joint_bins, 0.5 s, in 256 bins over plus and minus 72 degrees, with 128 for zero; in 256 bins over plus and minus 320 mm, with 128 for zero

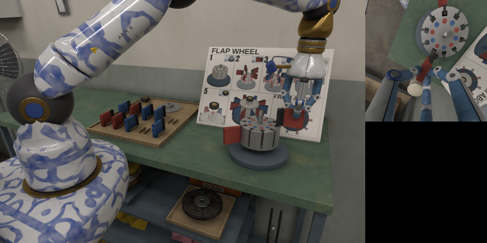R joints 49 49 1 57 -2 78 -49, 445 -435 151, -6 4 -100, 100 3 -6, 7, tips 0 -18 146, 8 4 144, -5 5 145. Torso joints 501. Base. Camera -208 -443 411, 80 42 -43, 45 -89 -5

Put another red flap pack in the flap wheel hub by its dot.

128 131 128 125 128 129 128 0 128 128 128 128 128 128 128 128 128 128 128 128 128
